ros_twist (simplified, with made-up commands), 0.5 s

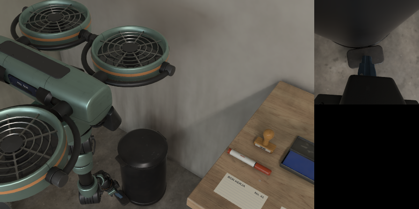R 1 234 69, 20 31 -93, 85 -53 0, 0. Camera 696 -488 1720, -39 60 -70, 84 55 1

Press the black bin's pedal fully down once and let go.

twist: {linear: {x: 0.000, y: 0.003, z: -0.053}, angular: {x: 0.00, y: 0.00, z: 0.00}}
gripper: {position: 0.000}
